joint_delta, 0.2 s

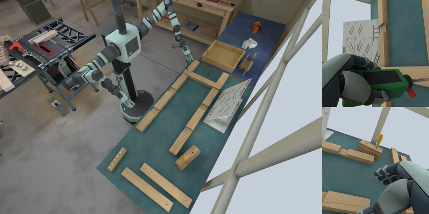R joints 141 94 67 114 72 0 -38, 451 -397 300, 16 43 -89, 94 -34 0, 80, tips 13 -7 104, 18 86 105, 3 86 105, -11 86 102. L joints 150 52 13 121 20 16 -86, 520 310 224, 33 33 -89, -78 62 -5, 36, tips 10 -20 106, 22 -68 106, 4 -70 107, -11 -91 102. Torso joints 812. Base. Camera 1020 -772 1206, -33 42 -84, 81 59 -2

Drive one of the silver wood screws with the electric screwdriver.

R500501500500500500500501t500500500i500500500m500500500r500501500 L492501500502494509497485t505464487i498518497m500513497r500500500 B500500500
